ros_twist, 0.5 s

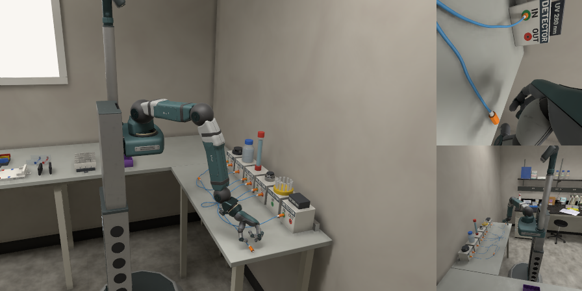R 413 -514 34, -14 -64 -76, 97 -22 0, 16, tips 17 25 107, 17 68 108, 6 44 74. Camera -189 -1581 897, 35 87 -34, 93 -36 4

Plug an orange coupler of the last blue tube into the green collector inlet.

twist: {linear: {x: 0.000, y: -0.019, z: -0.053}, angular: {x: 0.01, y: 0.00, z: -0.01}}
gripper: {position: 0.016}
thumb: {thumb_x: 0.000, thumb_y: 0.000, thumb_z: 0.000}
index: {index_x: 0.000, index_y: 0.000, index_z: 0.000}
middle: {middle_x: 0.000, middle_y: 0.000, middle_z: 0.000}
